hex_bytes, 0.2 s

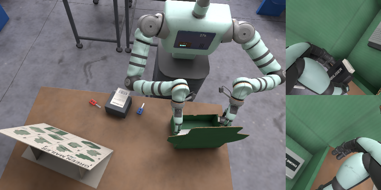R 207 897 372, 1 100 0, -6 0 -100, 74, tips 12 -4 105, 18 82 106, 3 82 105. L 457 899 400, 0 100 1, 21 -1 98, 37, tips 13 -15 104, 17 -64 105, 4 -65 105. Base. Camera 1023, 4 86 52, 100 -4 0

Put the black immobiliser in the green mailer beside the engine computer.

53479C7AC7F47F58E415B80080080080080080080080080099366985A80B80A5E3B93800800800800800800800800800800800800
